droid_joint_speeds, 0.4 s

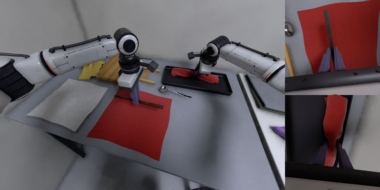R joints 78 34 -80 59 60 -64 -47, 720 -327 31, 48 -12 -87, 84 -21 50, 30. L joints 83 17 -82 85 86 -92 -40, 479 26 63, -2 -8 -100, -95 30 0, 11. Torso joints 280. Base. Head 0 48. Camera 149 0 467, 67 0 -74, 0 -100 0

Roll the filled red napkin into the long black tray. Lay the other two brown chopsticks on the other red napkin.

[0.12, 0.13, -0.07, 0.27, 0.05, -0.12, 0.12, 0.77, 0.00, 0.00, 0.00, 0.00, 0.00, 0.00, 0.00, 0.94, -0.001, 0.000, 0.000, 0.000, 0.00, 0.00]
